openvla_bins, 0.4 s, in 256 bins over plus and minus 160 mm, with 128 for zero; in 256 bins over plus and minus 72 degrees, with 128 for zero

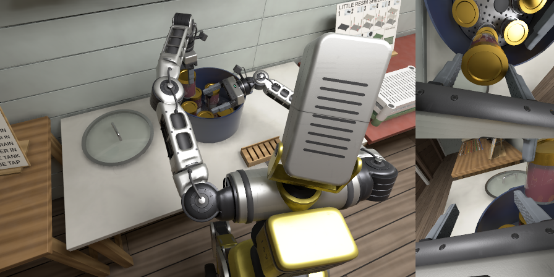R 9 -146 949, -93 38 1, -31 -78 55, 96. L -83 -253 969, -1 58 81, 45 73 -52, 72. Base. Camera 931, 2 -58 -81

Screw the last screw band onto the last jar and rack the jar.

128 128 128 128 128 128 222 128 128 128 128 128 128 154 128 128 107
